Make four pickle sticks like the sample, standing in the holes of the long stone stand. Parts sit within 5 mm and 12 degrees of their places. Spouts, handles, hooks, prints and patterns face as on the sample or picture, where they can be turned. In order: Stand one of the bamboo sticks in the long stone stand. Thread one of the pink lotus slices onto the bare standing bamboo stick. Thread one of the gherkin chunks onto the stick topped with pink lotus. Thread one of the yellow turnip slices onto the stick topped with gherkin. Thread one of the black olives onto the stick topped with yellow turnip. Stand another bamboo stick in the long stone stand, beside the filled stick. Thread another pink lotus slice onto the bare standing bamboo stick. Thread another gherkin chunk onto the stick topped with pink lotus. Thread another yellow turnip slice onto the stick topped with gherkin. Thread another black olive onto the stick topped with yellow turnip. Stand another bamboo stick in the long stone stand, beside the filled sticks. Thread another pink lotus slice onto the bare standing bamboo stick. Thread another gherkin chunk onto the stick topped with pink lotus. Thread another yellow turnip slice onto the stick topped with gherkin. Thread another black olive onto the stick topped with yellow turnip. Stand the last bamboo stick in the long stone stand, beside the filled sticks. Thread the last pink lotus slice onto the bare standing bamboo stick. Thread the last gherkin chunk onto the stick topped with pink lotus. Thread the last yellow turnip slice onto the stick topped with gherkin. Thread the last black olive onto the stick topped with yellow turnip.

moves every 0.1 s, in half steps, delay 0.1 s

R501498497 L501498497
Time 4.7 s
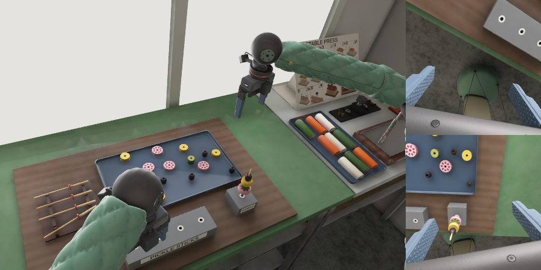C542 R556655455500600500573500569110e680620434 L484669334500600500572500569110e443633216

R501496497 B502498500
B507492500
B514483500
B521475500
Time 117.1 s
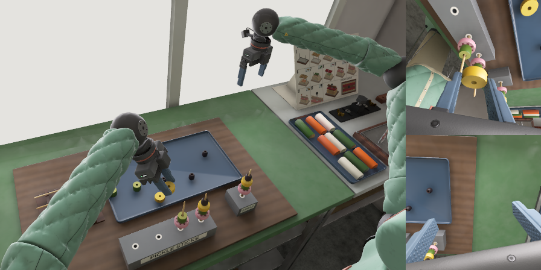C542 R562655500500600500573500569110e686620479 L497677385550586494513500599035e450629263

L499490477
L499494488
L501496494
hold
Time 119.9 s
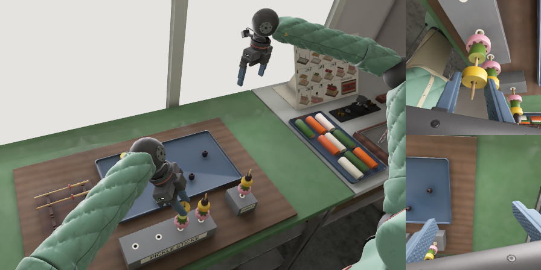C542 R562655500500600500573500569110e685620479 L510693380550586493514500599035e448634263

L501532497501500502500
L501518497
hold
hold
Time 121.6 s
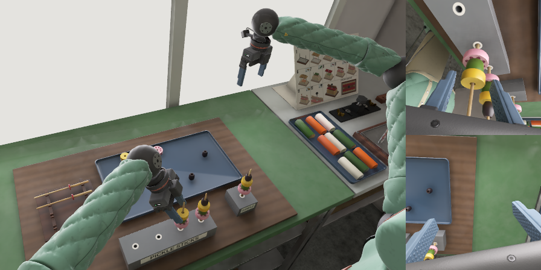C542 R562655500500600500573500569110e685620479 L506697381550586493513500599051e448635262

L473490560e498490569
L511508591e501484608
L538520607501500502495e504486630
L545522610501500502500e506496631
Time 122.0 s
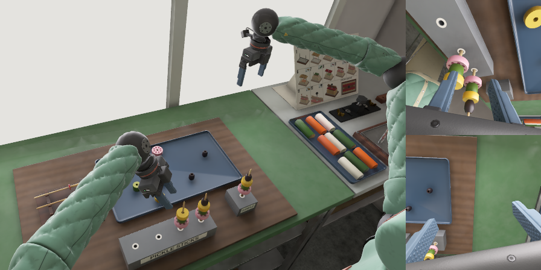C542 R562655500500600500573500569110e686620479 L500695392550586493514500599046e448633273

L543522606501500502495e511502630
L540522601e515508625
L541522603e519508625
L542522602e523514622
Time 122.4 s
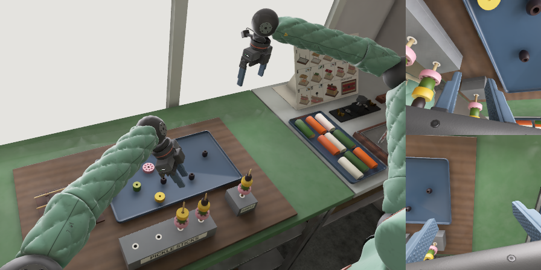C542 R562655500500600500573500569110e686620479 L510701417549587493514500599036e451632303

L542524602e528518624
L542524605e532524623
L541522603e536526618
L542522605e541530617
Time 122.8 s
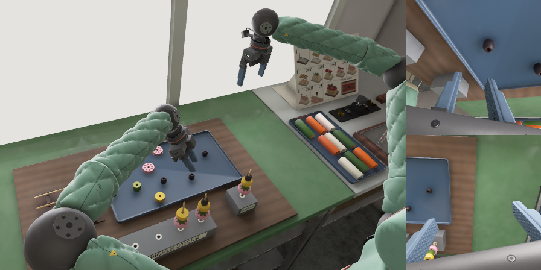C542 R562655500500600500573500569110e686620479 L518706439549587493514500599036e458634326

L541522603e545534617
L538522600e549534612
L535526587
L527530569
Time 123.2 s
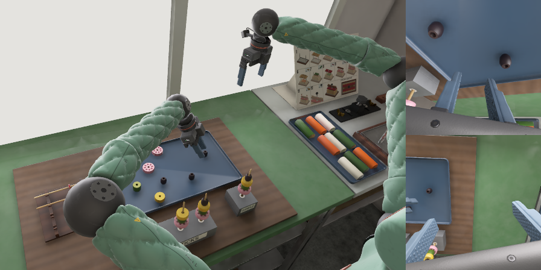C542 R562655500500600500573500569110e686620479 L526711458550587493514500599036e465637341

L516532542
L506528520
L502520503
L501512497
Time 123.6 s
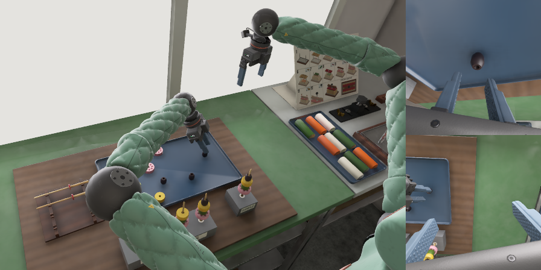C542 R562655500500600500573500569110e685620479 L530718469549587493514500599036e469644352

L501504497
hold
hold
hold
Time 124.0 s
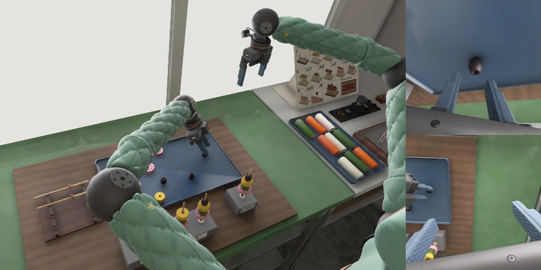C542 R562655500500600500573500569110e686620479 L530720469549587493514500599036e469644352

hold
hold
L498496497
L497496495
Le506508513
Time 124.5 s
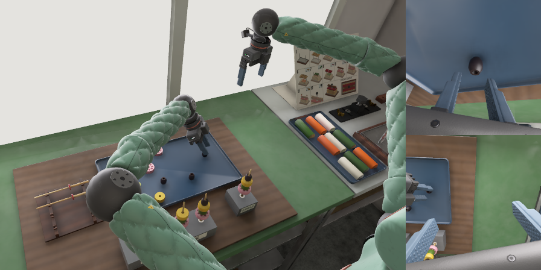C542 R562655500500600500573500569110e685620479 L530720469549587493514500599036e469644352

hold
hold
hold
L501510497500500500497
L501524497500500500496
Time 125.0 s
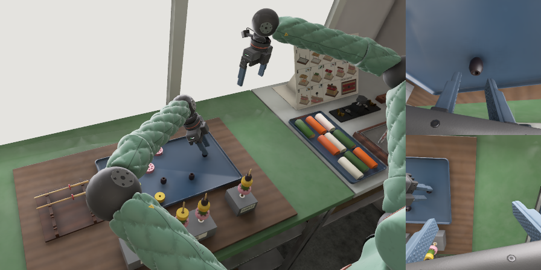C542 R562655500500600500573500569110e686620479 L530720469549587493514500599036e469643352

L501532497
L501526497500500500497
L501514497
L501504497500500500497
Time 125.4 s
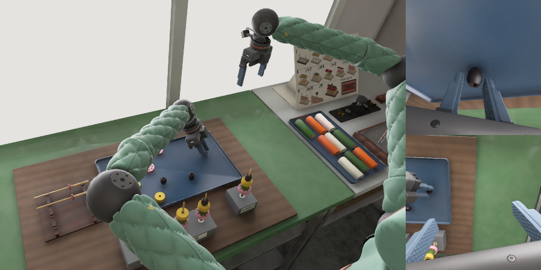C542 R562655500500600500573500569110e685620479 L530726469549587493514500599029e469647353

hold
L499496496500500500497
hold
L501496497502500499497
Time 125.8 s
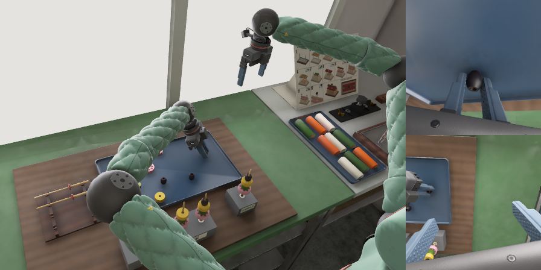C542 R562655500500600500573500569110e686620479 L530726469549587493514500599023e469647353

hold
L501498497500500500500
L501496497500500500497
hold
L499492498
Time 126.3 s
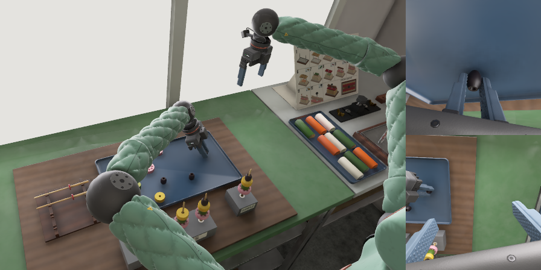C542 R562655500500600500573500569110e685620479 L530726469550586493514500599019e469648353

L499478498e510496510
L499460496
L500438493
L496420483
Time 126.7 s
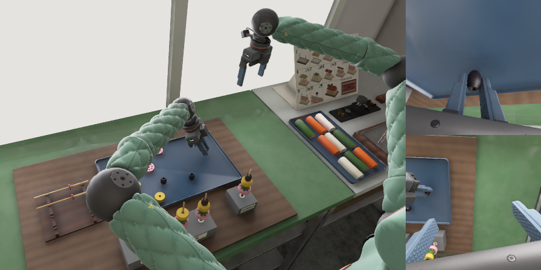C542 R562655500500600500573500569110e685620479 L530721469550586493514500599019e469645352

L486412461e493464471
L478418435
L468430413
L463448399e462480419
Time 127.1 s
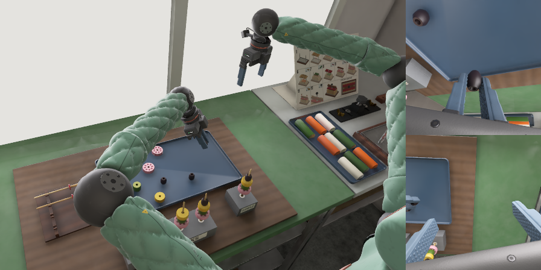C542 R562655500500600500573500569110e685620479 L525703457550587494514499599019e464634339

L461460396e464482415
L463460395
L464460394
L463460395e471494411
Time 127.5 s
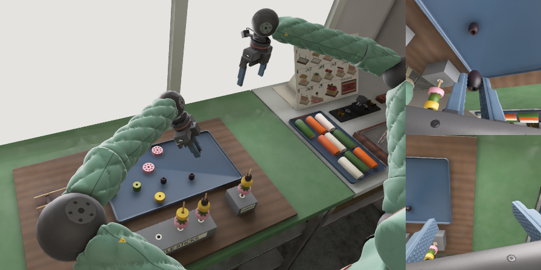C542 R562655500500600500573500569110e686620479 L518696439550587494513499599019e458630323

L463460395e476492410
L463458395e479496408
L462460393e480502407
L462460393e484504405
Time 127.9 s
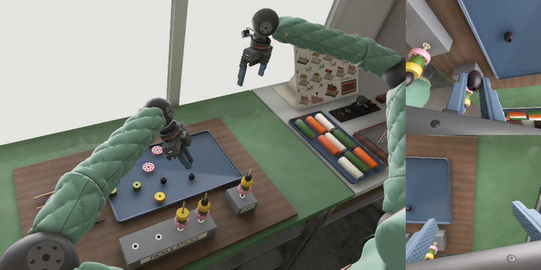C542 R562655500500600500573500569110e686620479 L511688418550587494514499599019e453627301

L463460395e488506407
L463460395e491508405
L465462403e494510412
L467466411e496512423
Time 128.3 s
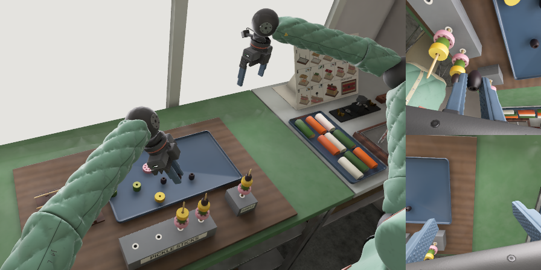C542 R562655500500600500573500569110e686620479 L502680394550586494513499599019e450627273

L473474429
L481480447
L489486466
L493490478
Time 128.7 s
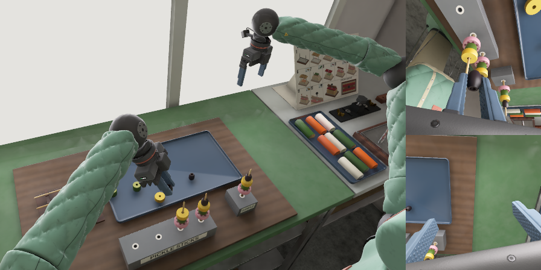C542 R562655500500600500573500569110e686620479 L498676383550586494514499599019e450629263

L498494489
hold
hold
hold
hold
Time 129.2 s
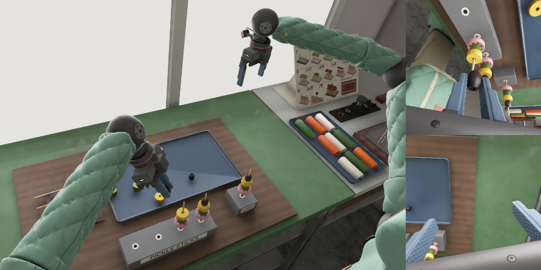C542 R562655500500600500573500569110e685620479 L497675382550586493514500599019e450630260

hold
L503498501
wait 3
L517498496
L534500494
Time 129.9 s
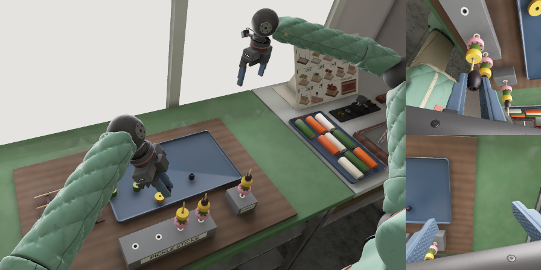C542 R562655500500600500573500569110e686620479 L497675382550586493514500599019e450630260

L549500491
L552502491e503490515
L543504492
L530508494
